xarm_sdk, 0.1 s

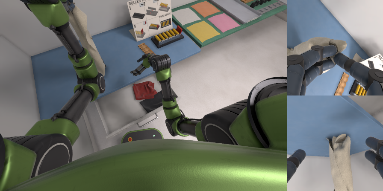R 561 -30 970, 28 66 -70, -90 43 4, 93, tips 0 -55 146, 12 54 147, -12 54 147. L 658 209 1302, 67 24 -71, 70 -54 47, 0, tips 0 6 141, 12 -6 144, -12 -6 144. Base. Head -9 66. Camera 93 -9 1544, 40 -6 -91, -15 -99 0
right.set_servo_cartesian([561.2, -30.0, 969.6, 176.9, 45.4, -117.5])
right.set_gripper_position(625)
right.move_thumb(0.0, -55.5, 145.9)
right.move_index(11.5, 54.2, 147.0)
right.move_middle(-11.5, 54.4, 147.2)
left.set_servo_cartesian([658.4, 209.5, 1301.9, 146.2, -31.9, 71.8])
left.set_gripper_position(0)
left.move_thumb(0.0, 6.2, 141.1)
left.move_index(11.5, -6.3, 143.6)
left.move_middle(-11.5, -6.2, 143.9)
base.move(0.0, 0.0, 0.0)
head.move(-8.6, 65.8)

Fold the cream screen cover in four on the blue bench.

right.set_servo_cartesian([576.0, -18.0, 985.8, 180.3, 52.2, -109.9])
right.set_gripper_position(674)
right.move_thumb(0.0, -58.8, 145.9)
right.move_index(11.5, 58.5, 146.9)
right.move_middle(-11.5, 58.3, 147.1)
left.set_servo_cartesian([658.4, 209.6, 1302.0, 146.1, -32.0, 71.9])
left.move_thumb(0.0, -13.4, 129.1)
left.move_index(11.5, 9.7, 135.6)
left.move_middle(-11.5, 9.9, 134.9)
base.move(-0.2, 0.1, 0.0)
